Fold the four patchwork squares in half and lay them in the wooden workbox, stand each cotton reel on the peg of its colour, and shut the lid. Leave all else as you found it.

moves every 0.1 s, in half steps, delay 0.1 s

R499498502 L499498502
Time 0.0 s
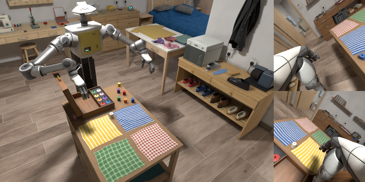C536 R403702519500600500568500427104t509490633i525612635m507613635r489613631e299674548 L524702613500600500432500573104t509510633i525388635m506387635r489387631e512695709

E508500
E528500
E557499
E590499
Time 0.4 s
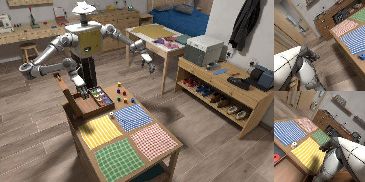C536 R402702519500600500568500427104t509490633i525612635m507613635r489613631e299674548 L524702613500600500432500573104t509510633i525388635m506387635r489387631e512695709

E620499
E643498
E657498
E661498
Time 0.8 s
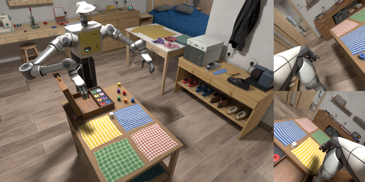C536 R402702519500600500568500427104t509490633i525612635m507613635r489613631e299674548 L524702613500600500432500573104t509510633i525388635m506387635r489387631e512695709

E655498
E639499
E615499
E584499
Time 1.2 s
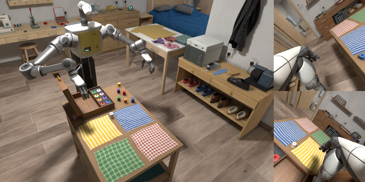C536 R403702519500600500568500427104t509490633i525612635m507613635r489613631e299674548 L524702613500600500432500573104t509510633i525388635m506387635r489387631e512695709

hold
hold
hold
hold
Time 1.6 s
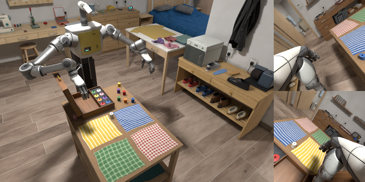C536 R402702519500600500568500427104t509490633i525612635m507613635r489613631e299674548 L524702613500600500432500573104t509510633i525388635m506387635r489387631e512695709

hold
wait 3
R498490504e505494498 L498490504e501492498
R498476504e505482498 L498478504e501480498
R499462502e505468498 L501462503e499466497
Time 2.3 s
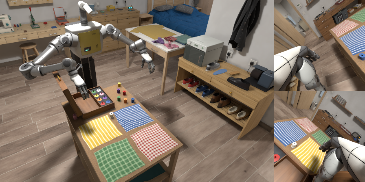C536 R402701519500600500568500427104t509490633i525612635m507613635r489613631e299674547 L524701613500600500432500573104t509510633i525388635m506387635r489387631e512694709

R499452502e505458498 L499452502e500456496
R499442502e506450496 L499444502e502450495
R498448504e504454495 L499448502e502452496
R499454502e505458498 L499454502e501456498
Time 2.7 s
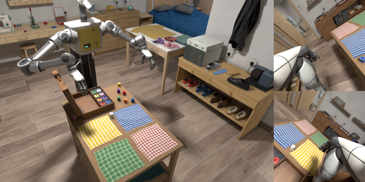C536 R403692519500600500568500427104t509490633i525612635m507613635r489613631e299665547 L524692613500600500432500573104t509510633i525388635m506387635r489387631e513685709

R499456502e505460498 L498456504e499458497
R499454502e505458498 L498454504e499458497
R498456504e503458499 L499456502e499456497
R498454504e503458499 L499456502e501456498
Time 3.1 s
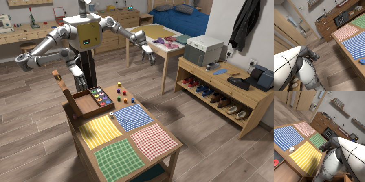C536 R403683519500600500568500427104t509490633i525612635m507613635r489613631e299655547 L524683613500600500432500573104t509510633i525388635m506387635r489387631e513676709

R499456502e505460498 L501458503e501458498
R499458502e505462498 L499458502e499460497
R499456502e505460498 L499456502e499458497
R498458504e504460500 L498458504e498458499
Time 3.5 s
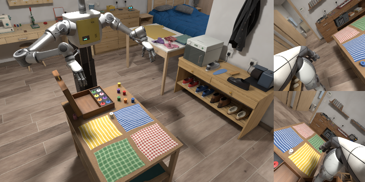C536 R403673519500600500568500427104t509490633i525612635m507613635r489613631e299646547 L524673613500600500432500573104t509510633i525388635m506387635r489387631e513667709

R498466504e504466502 L498466504e497462503
R498480504e504480502 L498480504e497476501
hold
hold
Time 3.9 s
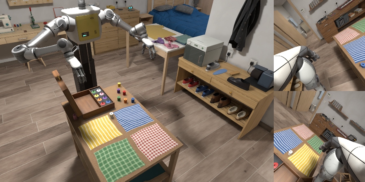C536 R402667519500600500568500427104t509490633i525612635m507613635r489613631e299639548 L524667613500600500432500573104t509510633i525388635m506387635r489387631e512660709

hold
hold
hold
E494500
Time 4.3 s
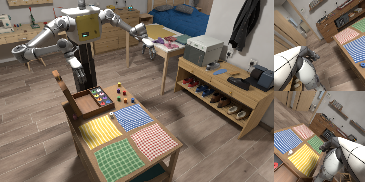C536 R403667519500600500568500427104t509490633i525612635m507613635r489613631e299639548 L524667613500600500432500573104t509510633i525388635m506387635r489387631e512660709

E474499
E443498
E409496
E379495
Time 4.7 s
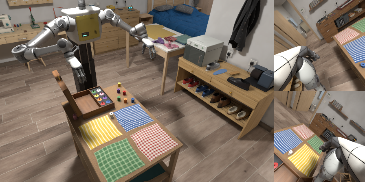C536 R402667519500600500568500427104t509490633i525612635m507613635r489613631e299639548 L524667613500600500432500573104t509510633i525388635m506387635r489387631e512660709

R500498502 L500498502 E357494
E346494
E347494
E360495
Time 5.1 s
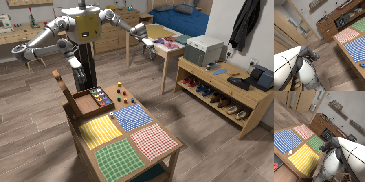C536 R403667519500600500568500427104t509490633i525612635m507613635r489613631e299639548 L524667613500600500432500573104t509510633i525388635m506387635r489387631e512660709

E384495
E416497
hold
hold
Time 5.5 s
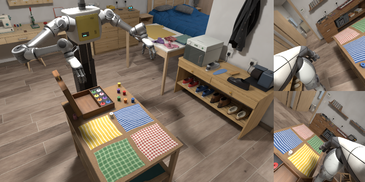C536 R402667519500600500568500427104t509490633i525612635m507613635r489613631e299639548 L524667613500600500432500573104t509510633i525388635m506387635r489387631e512660709

hold
hold
hold
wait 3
B499503496
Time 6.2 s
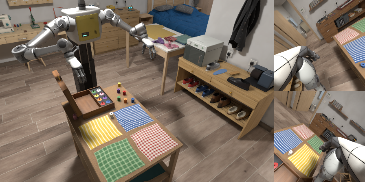C536 R402667519500600500568500427104t509490633i525612635m507613635r489613631e299639548 L524667613500600500432500573104t509510633i525388635m506387635r489387631e512660709

B498508490
B497513483
B496518477
B494523470
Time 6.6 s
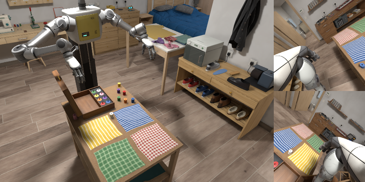C536 R399668520500600500566500425104t509490633i525612635m507613635r489613631e297639552 L523667611500600500434500575104t509510633i525388635m506387635r489387631e515660708

B493528464
B493533458
B492537452
B491541446
